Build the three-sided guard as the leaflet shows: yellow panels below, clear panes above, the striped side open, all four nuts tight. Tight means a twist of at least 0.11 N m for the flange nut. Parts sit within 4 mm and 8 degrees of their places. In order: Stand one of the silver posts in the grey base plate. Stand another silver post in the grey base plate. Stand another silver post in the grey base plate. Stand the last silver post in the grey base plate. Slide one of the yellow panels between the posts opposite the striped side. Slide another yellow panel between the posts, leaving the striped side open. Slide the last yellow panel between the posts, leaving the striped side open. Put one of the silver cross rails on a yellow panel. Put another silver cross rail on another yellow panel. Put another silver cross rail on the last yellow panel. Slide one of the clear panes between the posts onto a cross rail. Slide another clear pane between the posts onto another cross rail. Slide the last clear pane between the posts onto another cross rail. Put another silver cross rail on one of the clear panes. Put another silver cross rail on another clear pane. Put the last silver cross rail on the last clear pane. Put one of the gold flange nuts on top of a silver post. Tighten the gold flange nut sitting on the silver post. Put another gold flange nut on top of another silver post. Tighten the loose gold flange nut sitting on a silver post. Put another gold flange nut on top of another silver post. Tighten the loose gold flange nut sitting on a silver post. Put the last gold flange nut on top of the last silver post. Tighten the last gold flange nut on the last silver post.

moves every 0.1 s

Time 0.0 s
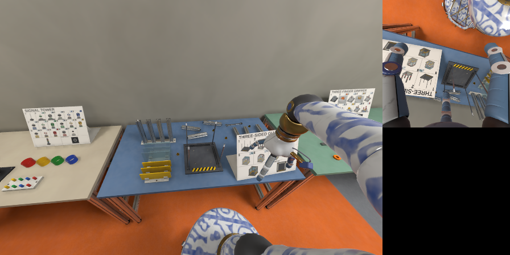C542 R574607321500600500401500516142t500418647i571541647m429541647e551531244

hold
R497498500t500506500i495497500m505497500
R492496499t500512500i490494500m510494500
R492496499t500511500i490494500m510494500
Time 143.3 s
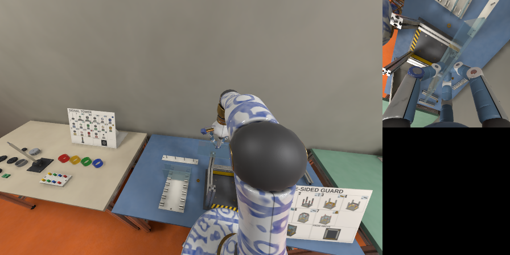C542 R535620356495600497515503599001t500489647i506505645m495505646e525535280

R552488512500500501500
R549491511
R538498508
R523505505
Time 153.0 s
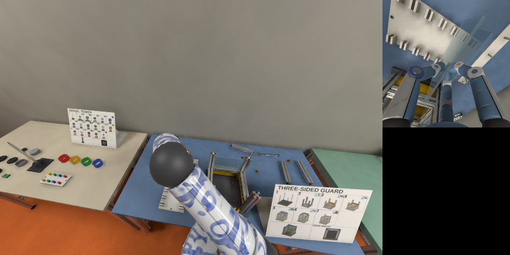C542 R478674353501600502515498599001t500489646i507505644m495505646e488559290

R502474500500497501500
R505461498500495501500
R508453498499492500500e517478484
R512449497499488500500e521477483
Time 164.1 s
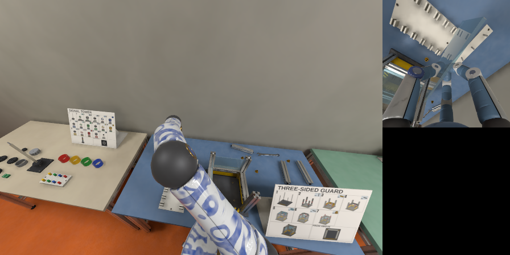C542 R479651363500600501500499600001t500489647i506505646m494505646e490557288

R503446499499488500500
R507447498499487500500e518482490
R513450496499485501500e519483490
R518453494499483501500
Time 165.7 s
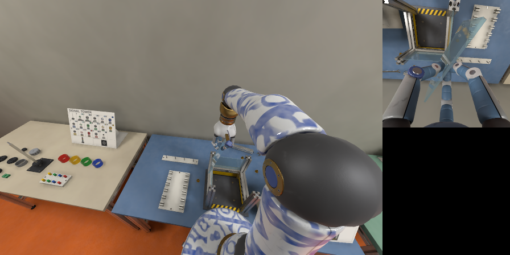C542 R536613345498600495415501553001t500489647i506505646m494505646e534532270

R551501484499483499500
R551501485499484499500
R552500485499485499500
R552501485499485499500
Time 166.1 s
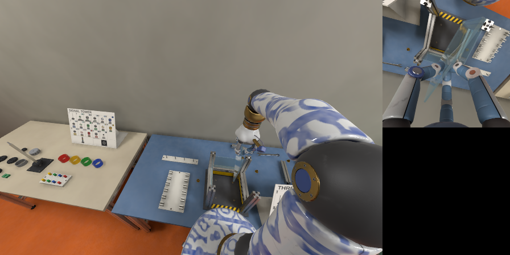C542 R558614339499600494405501532001t500489647i506505646m494505646e541531266

R550502485499486499500
R548504486499488499500
R535508490499491499500
R522512494499494499500
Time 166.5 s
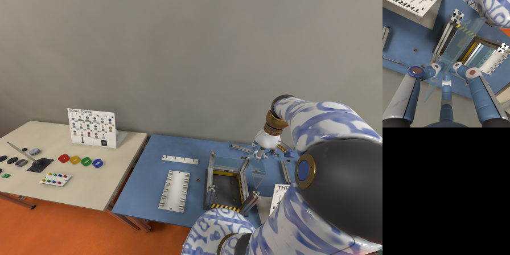C542 R575616333500600493401502516001t500489647i506505646m494505646e542531266

R510509497e495501507
Re496500503
R500500500
hold
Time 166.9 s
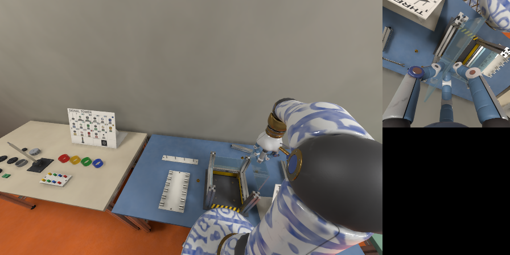C542 R577618333501600492401502515001t500489647i506505646m494505646e541531268

hold
hold
R501500500
R501502500500499500500
R501505500
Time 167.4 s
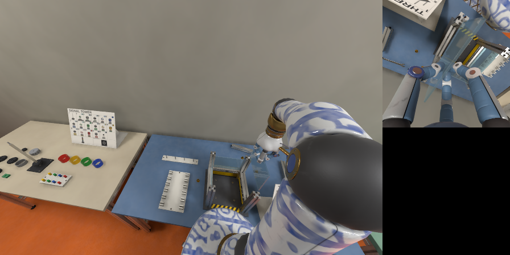C542 R577619333501600492401502514001t500489647i506505646m494505646e541531269

R501508500
R500509500
R500509500
R500508501
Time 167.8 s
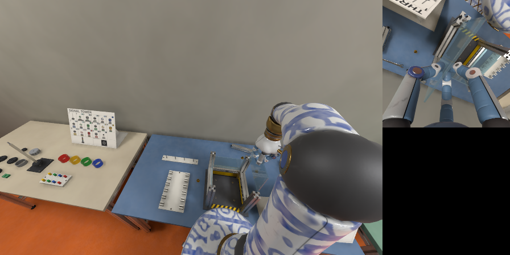C542 R577623333501600492401502514001t500489647i506505646m494505646e539532271

R500507502
R500505502
R500503502
R500504500501500500500
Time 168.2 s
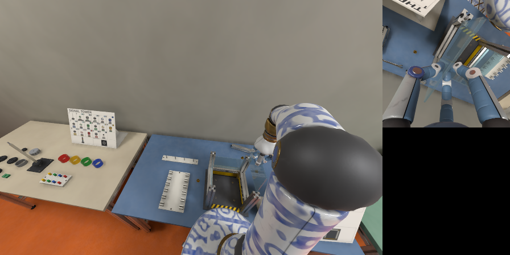C542 R577625334501600492401502514001t500489647i506505646m494505646e538532273

R500506498502500500500
R500508495504500499500
R500509494505500499500
R499505496
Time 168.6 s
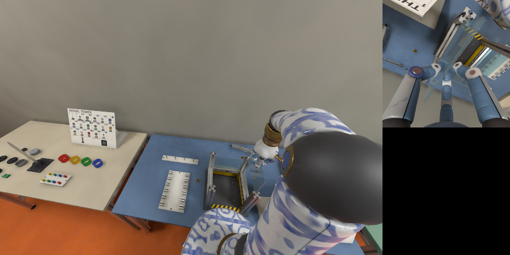C542 R577629332502600497401502514001t500489647i506505646m494505646e540531269

hold
hold
R500500500
R501502500
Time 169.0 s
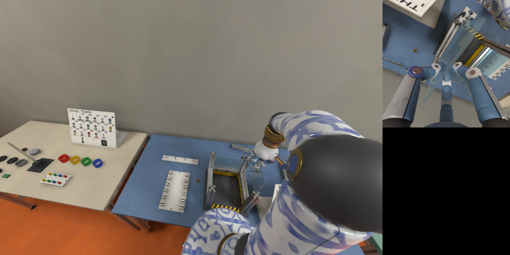C542 R577629332502600498401502514001t500489647i506505646m494505646e541531269

R500510500
R499520500501500499500
R499529500
R499534500
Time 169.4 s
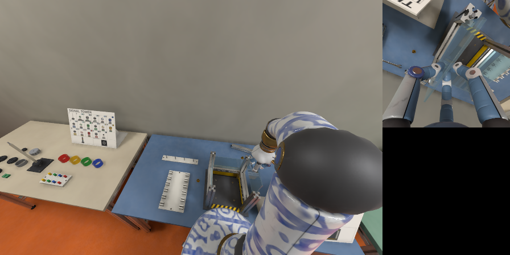C542 R577637332503600498401503514001t500489647i506505646m494505646e538532274

R499537500500500499500e486510530
R500536500
R500531500
R500525499
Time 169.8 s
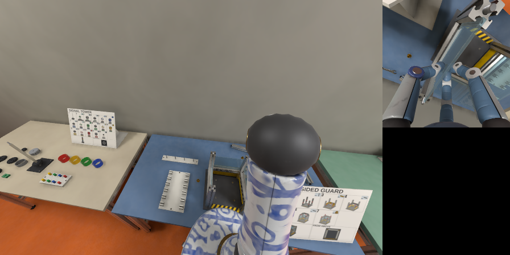C542 R577652332504600498401504514001t500489647i506505646m494505646e534537286

R500518500
R500513500
R500510500
R500508500
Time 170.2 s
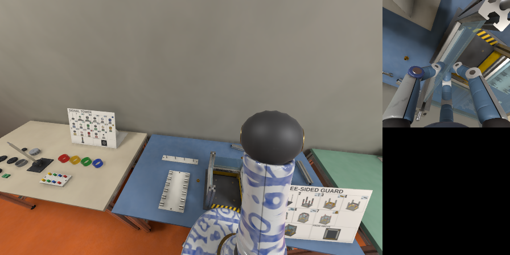C542 R577659332504600498401504514001t500489647i506505646m494505646e534539291

R500504500
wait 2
Rt500511494i488492492m511493492
R500500500t500504499i496497498m504497498
Rt500499500i501500500m499500500
R500498500t500499500i501500500m499500500
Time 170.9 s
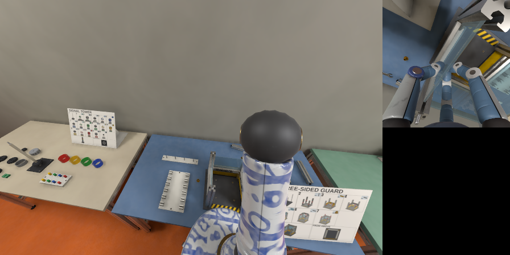C542 R577660332504600498401504514003t500488648i506505646m493505647e534539292

R500487500t500498499i502501499m499501499
R501474502500501500500t500501499i499499499m501499499
R503459510501507502500t500499499i502501499m498501499e499492481
R507453522501514503500t500493499i508504500m491504500
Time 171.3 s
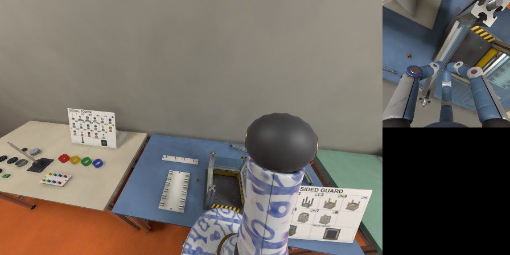C542 R577650334503600499402503518005t500487647i508506646m492506646e534536286

R513462540500521504500t500487500i513507501m486507500
R519476554501525504500t500484500i517509501m483509501
R521492563502527505500t500483501i517509501m483509501
R521501564503528505500t500484500i516509500m484509500e508536556
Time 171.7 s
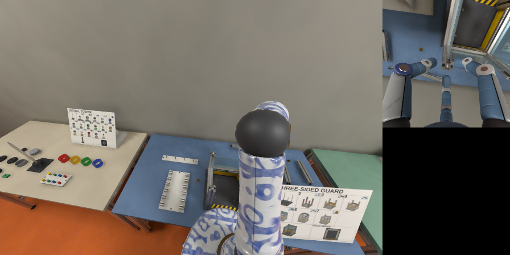C542 R584638354497600500413497550041t500469647i524514646m476514647e534543299

R522507564504529504500t500490500i511506500m489506500e513539552
R521510564505531504500e518540545
R522512564507533504500e521541539
R522515563507533503500e523543534
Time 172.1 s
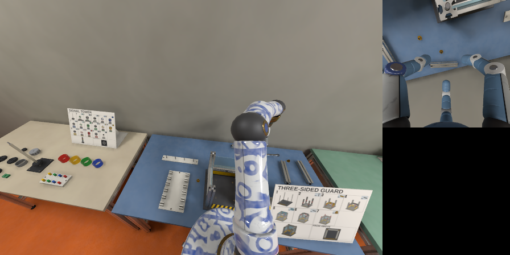C542 R593642381494600508444490582064t500460647i534520646m465520647e541561320

R520521560508534503500e522543529
R518530557509536502500
R516541551509536501500
R514550542508533500500
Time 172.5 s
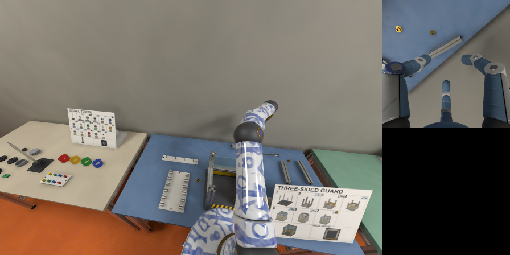C542 R600654405499598519491481598064t500460647i535520646m465520647e549580331

R510558531507529500500
R507564521507525499500
R503565512506521498500e492537511
R501561505505516499500e491534508
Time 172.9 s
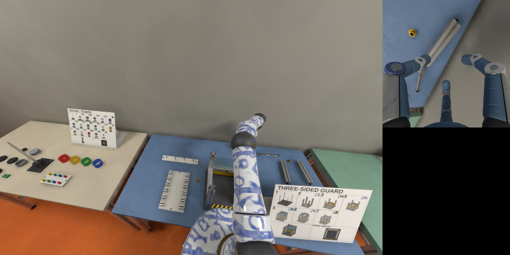C542 R604679415508596525526473593064t500460647i535520646m465520647e550598337

R501549501503511499500
R501535499502507499500
R500519499502504499500
hold
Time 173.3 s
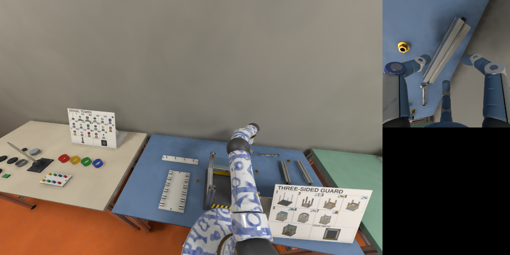C542 R604694416512595527537470588064t500460647i535520646m465520647e549606338

hold
hold
R501510503
R503520506499500501500t500503500i498499500m502499500
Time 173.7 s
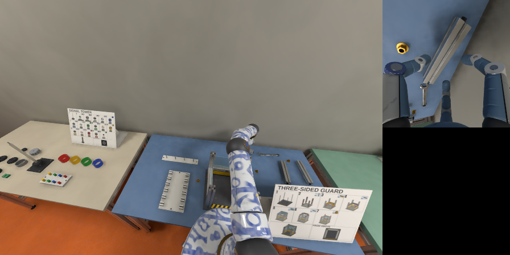C542 R604696416513595528537470588064t500460647i535520646m465520647e549608338

R504524507t500509500i493496500m507496500
R503521506t500512500i490494500m510494500
R502512503t500512500i490494500m510494500
R501504501t500506500i490494500m511494500
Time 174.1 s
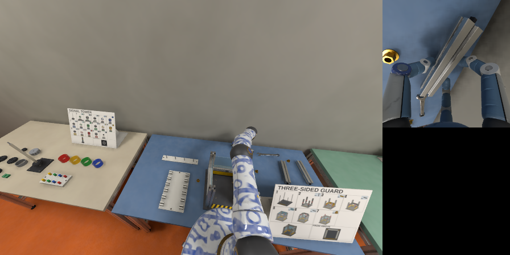C542 R605704418512596526537471588045t500470647i526516647m473516647e555617338

R501501500501500500500t500498500i490494500m511494500
Rt500504498i497497498m503497498
Rt500509497i494495496m506495496
Rt500514496i491493494m509493494
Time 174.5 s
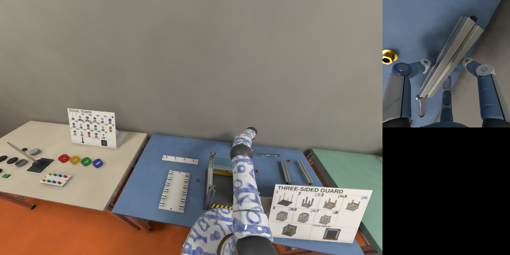C542 R605705418512596527537471588037t500470647i521514646m480514646e555617338

Rt500514496i490493495m510492495
hold
Rm506493496
R500498500
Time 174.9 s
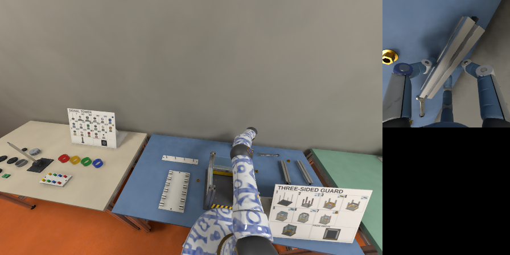C542 R605705418512596527537471588031t500471647i516513644m484513644e555617338

R500492501
R500485501
R500482500
R500481500
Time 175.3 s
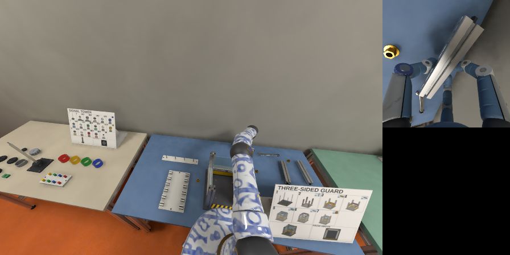C542 R606700418512595527537470588028t500472647i515513644m485513644e554613338

R500487499
hold
hold
hold
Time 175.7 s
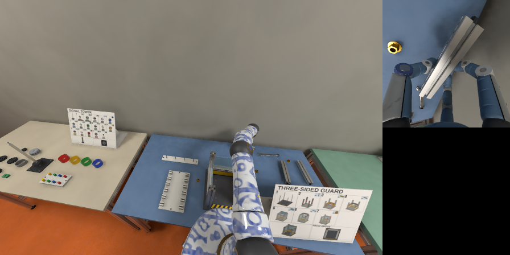C542 R606697418512595527537470588028t500472647i515513644m485513644e553611338

R495489495499499500500
R490477489
R483467482498498500500e470465499
R478464475496497500500
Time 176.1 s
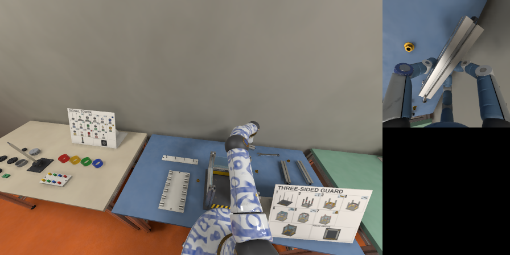C542 R601687413511596526535472589028t500472647i515513644m485513644e546601338

R475463471495497501500
R474463469495496501500
R474463469494496501500
R474462470494496500500
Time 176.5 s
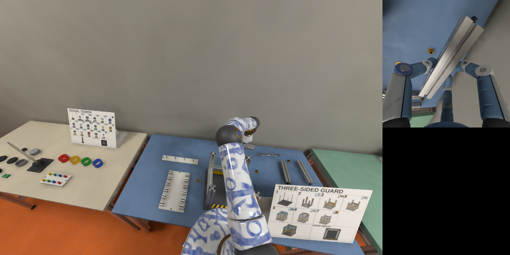C542 R590672400509598520530478593028t500472647i515513644m485513644e533583332

R474463470493496500500
R474463470493495501500e475471480
R474463470493495501500
R473463470494496500500
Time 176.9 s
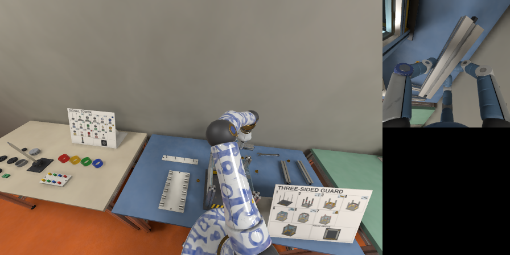C542 R579657387508599513524485596028t500472647i515513644m485513644e522570323

R474463470494496500500
R474463469494496500500
R474465468494496500500e481477471
R472467468494496500500e480479470
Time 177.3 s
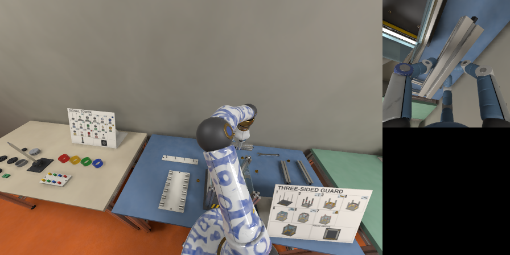C542 R567642374507599507518492598028t500472647i515513644m485513644e514558311

R471473467494497500500e482480467
R472482467495498500500e484483468
R480498476496498500500
R489511488
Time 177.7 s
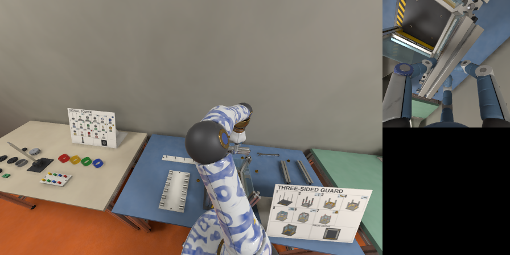C542 R558638363507600502514497599028t500472647i515513644m485513644e508551299

R496512496
R499505499
hold
hold
hold
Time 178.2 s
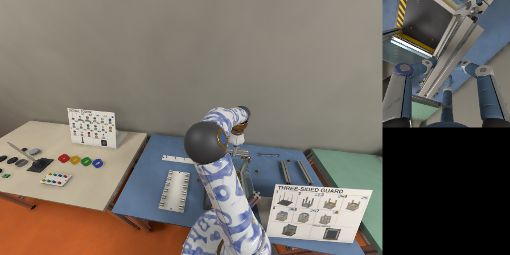C542 R557641362507600501515498599028t500472647i515513644m485513644e507551299

R500500499
R501501499499500501500
R501503500
R500504500
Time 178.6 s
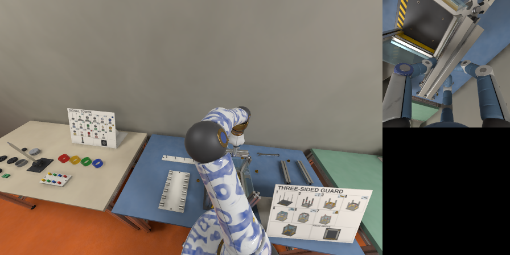C542 R557642362506600500514499599028t500472647i515513644m485513644e507552300

R500505500
R500506500
R500506500
R498505500
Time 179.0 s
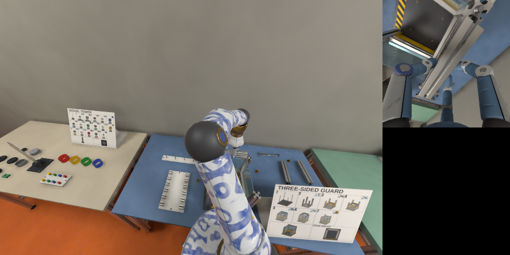C542 R557645362506600500515499599028t500472647i515513644m485513644e507553301

R498503500
R498503500
R500503500500499502500
R501505499501499504500
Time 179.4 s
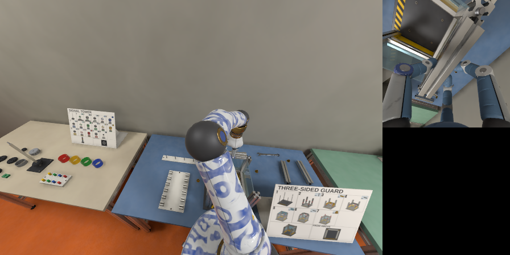C542 R556647362505600501514499599028t500472647i515513644m485513644e507553301

R502507499501500504500
R502508500501500504500
R502505500
hold
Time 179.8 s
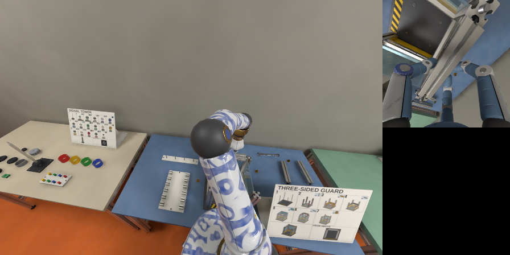C542 R557650362500600502514498599028t500472647i515513644m485513643e510553303

hold
R500502499
R500506499
R500507500
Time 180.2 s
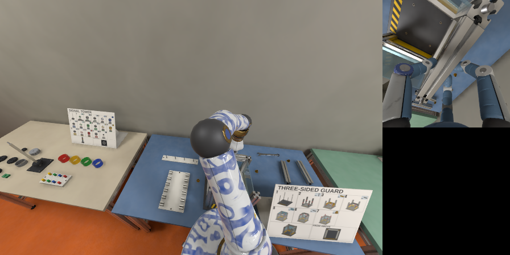C542 R557652362500600502514498599028t500472647i515513644m485513643e510553303

R500505500i497493498
R500502500
hold
R500500500
hold
R500501500t500509497i498495498m503496499
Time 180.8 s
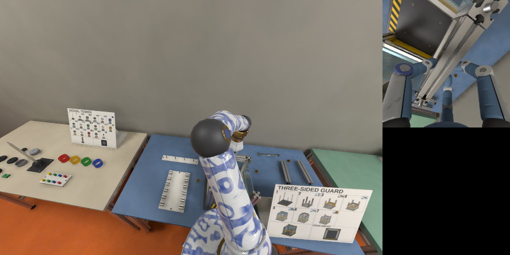C542 R557653362500600502514498599028t500472647i515513644m485513643e510554304

R500500500t500503499i499498499m501498499
R500499500t500499500i501500500m499500500
Rt500499500i501501500m498500500
Rt500498500i502501500m498501500
Rt500498500i503501500m497501500
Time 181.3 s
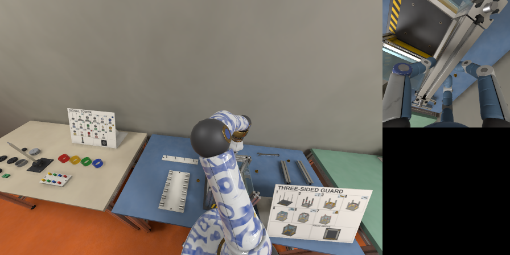C542 R557652362500600502514498599033t500470647i516514644m483514644e510554304

R500498500t500495500i508503501m493503501e498501501
R500488500t500494500i511503502m489504502e498498497
R500476500t500496499i510503502m490503502e500493491
R500463499i508502502m492502502e503488486
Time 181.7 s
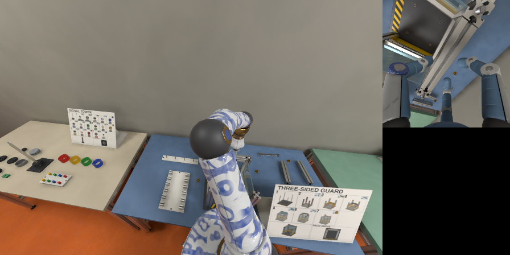C542 R557646362500600502514498599050t500464647i527517646m473517645e510552302

R500456499e504487484
R501460500e504490487
R501471500e503494492
R500485500i501500500m499500500
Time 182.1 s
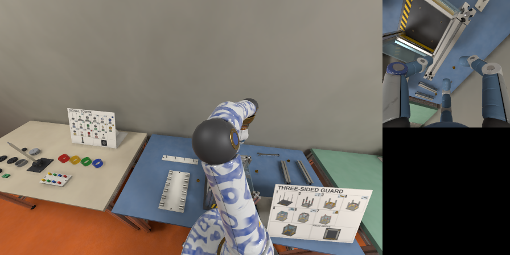C542 R557631362500600502514498599054t500464646i530518646m470518646e511547296

hold
hold
R501500500
B500499500
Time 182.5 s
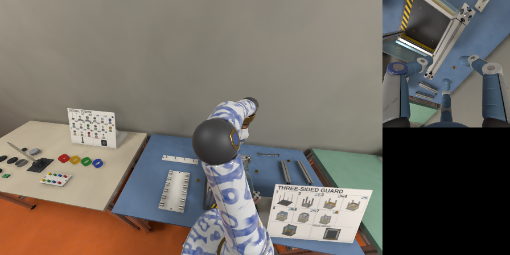C542 R557630362500600502514498599054t500464646i530518646m470518646e511547296

B497493500
B492483500
B487474500
B483468500
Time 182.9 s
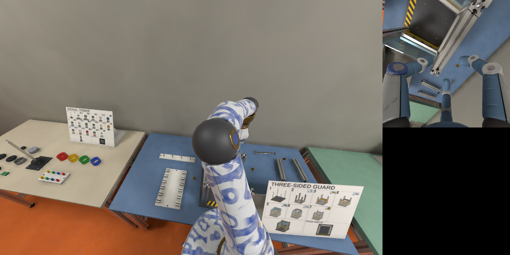C542 R557630362500600502514498599054t500464646i530518646m470518646e510547297

B483467500
B485471500
B489479500
B495489500
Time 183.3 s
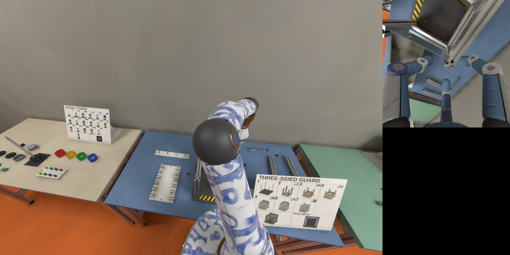C542 R557630362500600502514498599054t500464646i530518646m470518646e510547297

B499491500
B500484500
B500474500
B500464500
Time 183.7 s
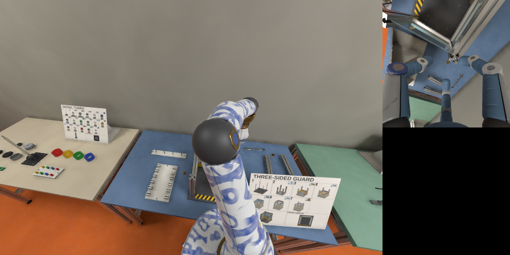C542 R557630362500600502514498599054t500464646i531518646m470518646e509547296

B500455500
B501449500
B501446500
B500444500
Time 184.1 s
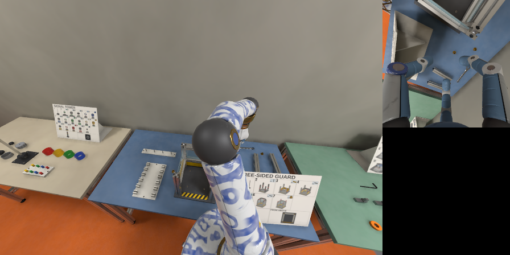C542 R557630362500600502514498599054t500464646i531518646m470518646e508547296

B500445499
B500449499
B500455500
B500463500
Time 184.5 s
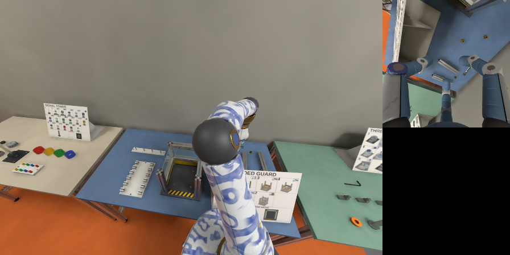C542 R557630362500600502514498599054t500464646i531518646m470518646e509547296

B500474500
B500485500
hold
hold
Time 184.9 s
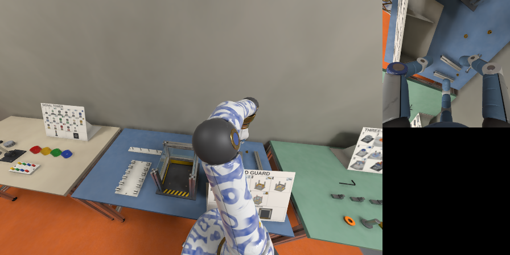C542 R557630362500600502514498599054t500464646i531518646m470518646e511547296

hold
hold
R507507505500495500500t500497500i503501500m497502500
R513516511500489500500t500495500i505502500m495503500
